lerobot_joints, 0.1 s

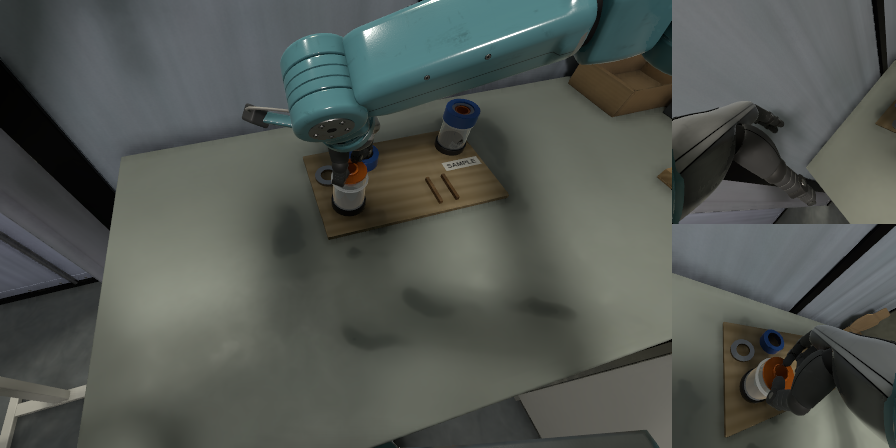R joints 118 11 -111 104 72 -89 125, 514 -52 930, 0 0 -100, 85 -52 0, 12, tips 18 28 107, 18 64 108, 7 45 64. L joints 139 44 -82 85 90 -99 42, 526 252 1263, 0 0 -100, -100 0 0, 96, tips 15 12 123, 21 -106 124, 4 -106 125. Torso joints 238. Camera 168 -5 1281, 57 -4 -82, -7 -100 0
{"right_j1.pos": 118.4, "right_j2.pos": 11.1, "right_j3.pos": -111.2, "right_j4.pos": 104.0, "right_j5.pos": 71.7, "right_j6.pos": -89.0, "right_j7.pos": 124.6, "right_grip.pos": 12, "right_thumb_x.pos": 17.9, "right_thumb_y.pos": 27.8, "right_thumb_z.pos": 107.1, "right_index_x.pos": 17.5, "right_index_y.pos": 64.1, "right_index_z.pos": 108.2, "right_middle_x.pos": 6.5, "right_middle_y.pos": 44.7, "right_middle_z.pos": 63.8, "left_j1.pos": 139.3, "left_j2.pos": 43.7, "left_j3.pos": -81.8, "left_j4.pos": 85.3, "left_j5.pos": 90.3, "left_j6.pos": -99.3, "left_j7.pos": 41.8, "left_grip.pos": 100, "left_thumb_x.pos": 15.2, "left_thumb_y.pos": 12.0, "left_thumb_z.pos": 123.1, "left_index_x.pos": 21.2, "left_index_y.pos": -105.7, "left_index_z.pos": 124.2, "left_middle_x.pos": 4.1, "left_middle_y.pos": -106.2, "left_middle_z.pos": 125.3, "t1.pos": 237.8}

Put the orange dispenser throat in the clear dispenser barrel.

{"right_j1.pos": 118.4, "right_j2.pos": 11.1, "right_j3.pos": -111.5, "right_j4.pos": 104.2, "right_j5.pos": 71.6, "right_j6.pos": -88.8, "right_j7.pos": 125.0, "right_grip.pos": 0, "right_thumb_x.pos": 17.9, "right_thumb_y.pos": 33.0, "right_thumb_z.pos": 104.5, "right_index_x.pos": 18.8, "right_index_y.pos": 56.5, "right_index_z.pos": 104.9, "right_middle_x.pos": 6.5, "right_middle_y.pos": 44.7, "right_middle_z.pos": 63.7, "left_j1.pos": 139.5, "left_j2.pos": 43.7, "left_j3.pos": -81.7, "left_j4.pos": 85.3, "left_j5.pos": 90.4, "left_j6.pos": -99.5, "left_j7.pos": 41.8, "left_grip.pos": 100, "left_thumb_x.pos": 15.2, "left_thumb_y.pos": 12.0, "left_thumb_z.pos": 123.1, "left_index_x.pos": 21.2, "left_index_y.pos": -105.7, "left_index_z.pos": 124.2, "left_middle_x.pos": 4.1, "left_middle_y.pos": -106.2, "left_middle_z.pos": 125.3, "t1.pos": 237.5}
